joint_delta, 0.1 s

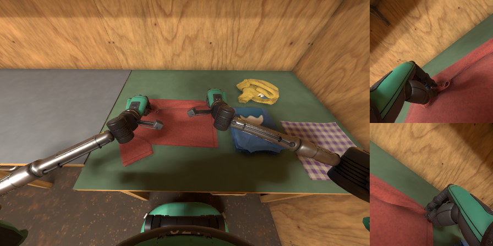R joints 54 43 -69 112 -11 -67 81, 593 -117 831, 52 -2 -85, 85 -5 52, 0, tips 15 38 125, 22 50 126, 5 50 125, -12 47 122, -28 49 109. L joints 35 55 -52 125 -11 -60 74, 544 165 835, 51 -1 -86, -86 2 -51, 0, tips 14 -38 125, 21 -52 126, 3 -49 125, -12 -47 122, -27 -49 109. Torso joints 205. Base. Head 0 43. Camera 156 0 1244, 60 0 -80, 0 -100 0

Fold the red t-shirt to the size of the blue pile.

R505501504505529492485501t502516493i498496498m499501498r500509500l499507501 L504503500506526490488500t503485493i500506497m502497499r499492501l499493501 B500500500 E499500
